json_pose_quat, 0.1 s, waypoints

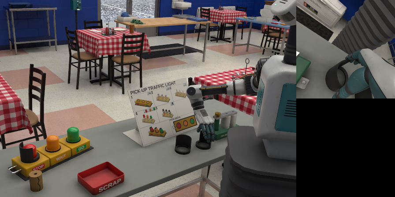R 212 -506 63, 0 0 -100, -64 77 0, 96, tips 15 -9 124, 21 102 125, 4 103 126, -12 104 122, -28 102 103. Base. Camera 269 1050 854, 15 -92 -37, -98 -18 4
{"arm": {"position": [0.212, -0.506, 0.063], "rotation": [0.001, -0.343, 0.939, 0.001], "gripper": 0.096, "thumb": [0.015, -0.009, 0.124], "index": [0.021, 0.102, 0.125], "middle": [0.004, 0.103, 0.126], "ring": [-0.012, 0.104, 0.122], "little": [-0.028, 0.102, 0.103]}, "base": [0.000, 0.000, 0.000]}

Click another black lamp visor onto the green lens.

{"arm": {"position": [0.211, -0.506, 0.063], "gripper": 0.074, "thumb": [0.015, 0.004, 0.125], "index": [0.021, 0.092, 0.125], "middle": [0.004, 0.091, 0.125], "ring": [-0.012, 0.092, 0.122], "little": [-0.028, 0.093, 0.107]}}
